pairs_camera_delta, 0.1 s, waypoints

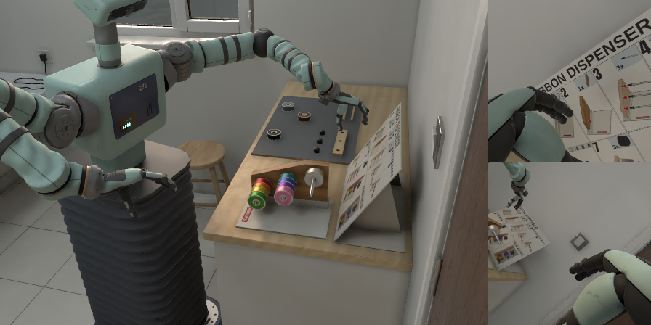R -187 78 947, 52 66 54, 81 -58 -9, 81, tips 13 -10 103, 18 89 104, 3 90 105. L 330 -116 1411, 20 87 45, -96 26 -6, 65, tips 13 -1 104, 18 -78 105, 4 -79 106. Base. Camera 875, -5 -86 -51

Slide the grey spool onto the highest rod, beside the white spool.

R: position x=+2 y=-7 z=+5 rotation rx=-0.4 ry=+0.0 rz=+0.0 thumb thumb_x=+0 thumb_y=+0 thumb_z=+0 index index_x=+0 index_y=+0 index_z=+0 middle middle_x=+0 middle_y=+0 middle_z=+0 | L: position x=+2 y=-3 z=+7 rotation rx=+0.1 ry=+0.0 rz=+0.0 grip=+1 thumb thumb_x=+0 thumb_y=+0 thumb_z=+0 index index_x=+0 index_y=+0 index_z=+0 middle middle_x=+0 middle_y=+0 middle_z=+0 | base forward=-34 left=+58 turn_left=+10.2
